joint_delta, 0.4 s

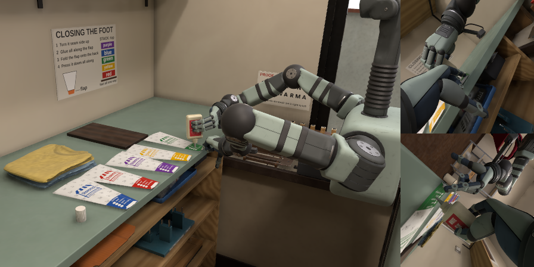R joints 114 19 17 69 -64 -24 -130, 623 -36 880, 73 63 -26, -66 76 1, 23, tips 12 18 105, 18 54 106, 3 53 106, -11 53 103. L joints 111 24 55 113 11 44 -53, 550 -30 790, 43 -26 -86, -73 45 -51, 61, tips 12 10 103, 13 -89 104, 5 -37 63, -9 -34 55. Torso joints 533. Base. Camera 78 1109 1331, 39 -85 -35, -90 -43 4

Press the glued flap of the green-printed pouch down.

R498500500498501499501485t502515497i500492498m501495498r500498499 L486495487488472501480499t500499500i500501500m500500500r500500500
